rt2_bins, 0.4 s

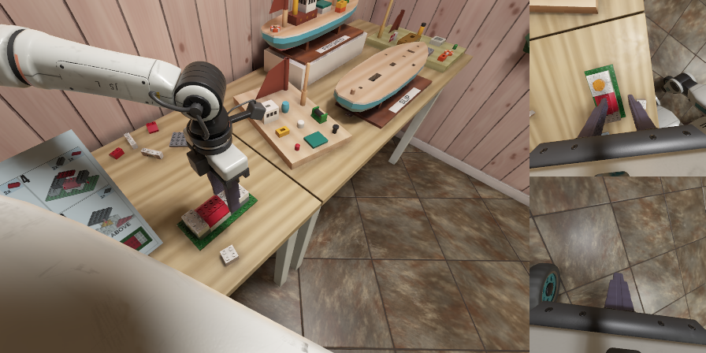R 73 -423 333, 19 -27 -94, -5 -96 26, 0. L 372 234 853, 1 0 -100, -41 -91 0, 48. Base. Head 25 52. Camera 138 32 1305, 56 26 -79, 42 -91 0

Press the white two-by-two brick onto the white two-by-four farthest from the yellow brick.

0 128 128 128 128 128 128 255 79 103 102 129 129 105 159 128 128 128 128 128
